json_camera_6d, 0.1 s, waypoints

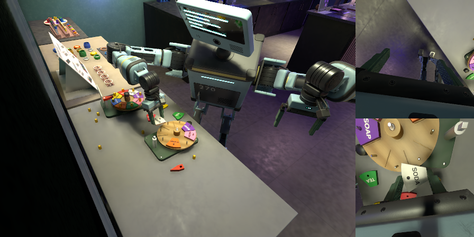R -102 2 993, 12 82 57, -63 50 -59, 55. L 424 32 720, -5 76 65, -95 -24 22, 110. Base. Camera 740, 5 -76 -65
{"right": {"position": [-0.102, 0.002, 0.993], "rotation": [0.770, 0.285, -0.571, -0.627, 0.504, -0.594], "gripper": 0.055}, "left": {"position": [0.424, 0.032, 0.720], "rotation": [-0.324, 0.608, -0.725, -0.945, -0.245, 0.217], "gripper": 0.110}, "base": [0.000, 0.000, 0.000]}

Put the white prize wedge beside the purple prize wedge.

{"right": {"position": [-0.072, -0.004, 1.001], "rotation": [0.844, 0.197, -0.498, -0.514, 0.559, -0.651], "gripper": 0.044}, "left": {"position": [0.425, 0.032, 0.720], "rotation": [-0.324, 0.608, -0.725, -0.945, -0.245, 0.217], "gripper": 0.110}, "base": [0.000, 0.000, 0.000]}
